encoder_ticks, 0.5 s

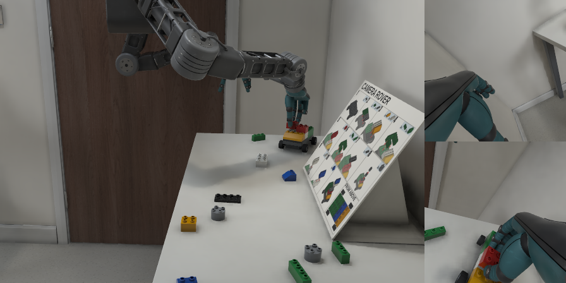R joints 33 49 -52 97 71 -51 -25, 514 -191 88, -2 -1 -100, 54 84 -1, 28, tips 15 23 125, 24 66 126, 7 67 126, -10 41 60. L joints -27 11 -4 139 1 -74 11, 360 232 121, 1 0 -100, -100 0 -1, 96, tips 15 12 123, 21 -106 124, 4 -106 125, -13 -107 122. Torso joints 384. Base. Camera 158 -1616 449, 6 96 -29, 100 -6 1
2422,2607,1458,3154,2852,1466,1759,28,15,23,125,24,66,126,7,67,126,-10,41,60,1737,2172,2007,3630,2061,1208,2174,96,15,12,123,21,-106,124,4,-106,125,-13,-107,122,384,0,0,2048

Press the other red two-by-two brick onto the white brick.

2419,2600,1456,3140,2852,1473,1748,13,15,29,124,24,64,125,7,63,125,-10,41,61,1736,2172,2008,3630,2062,1208,2174,96,15,12,123,21,-106,124,4,-106,125,-13,-107,122,384,0,0,2048
